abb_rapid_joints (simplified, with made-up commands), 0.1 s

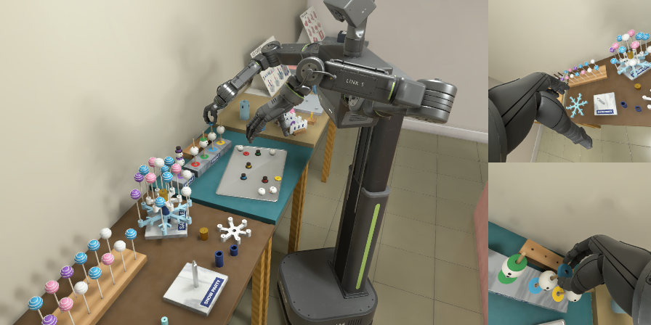R joints 65 64 -91 98 35 -71 101, 523 -397 172, 0 0 -100, 65 -76 0, 22, tips 12 22 104, 20 56 105, 5 58 105, -9 36 47, -18 35 43. L joints 18 114 2 117 103 -64 29, 427 375 532, 0 0 -100, -100 0 0, 81, tips 13 10 103, 18 -89 104, 3 -90 105, -11 -90 102, -24 -88 86. Torso joints 890. Base. Camera 638 1276 1058, -13 -82 -56, -99 16 0
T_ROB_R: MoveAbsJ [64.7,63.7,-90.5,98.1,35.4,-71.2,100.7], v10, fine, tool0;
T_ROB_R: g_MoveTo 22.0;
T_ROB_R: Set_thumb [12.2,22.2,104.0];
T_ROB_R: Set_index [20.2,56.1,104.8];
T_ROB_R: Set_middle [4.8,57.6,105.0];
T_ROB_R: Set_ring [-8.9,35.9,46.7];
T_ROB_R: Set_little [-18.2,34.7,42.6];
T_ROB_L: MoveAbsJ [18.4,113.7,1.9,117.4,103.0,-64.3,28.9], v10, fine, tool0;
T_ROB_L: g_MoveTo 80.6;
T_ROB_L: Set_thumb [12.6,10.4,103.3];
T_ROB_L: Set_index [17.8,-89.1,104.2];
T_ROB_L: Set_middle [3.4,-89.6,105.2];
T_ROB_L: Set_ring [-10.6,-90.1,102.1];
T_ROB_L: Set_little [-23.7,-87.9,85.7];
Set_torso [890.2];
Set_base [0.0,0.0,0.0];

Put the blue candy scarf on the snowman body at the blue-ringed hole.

T_ROB_R: MoveAbsJ [63.8,63.0,-90.7,97.1,34.6,-70.4,101.3], v40, fine, tool0;
T_ROB_R: g_MoveTo 6.8;
T_ROB_R: Set_thumb [12.3,30.6,102.0];
T_ROB_R: Set_index [19.8,53.1,104.0];
T_ROB_R: Set_middle [4.7,51.0,102.9];
T_ROB_R: Set_ring [-8.6,35.8,46.8];
T_ROB_R: Set_little [-17.8,34.3,43.0];
T_ROB_L: MoveAbsJ [18.3,113.7,2.0,117.4,103.0,-64.2,28.9], v10, fine, tool0;
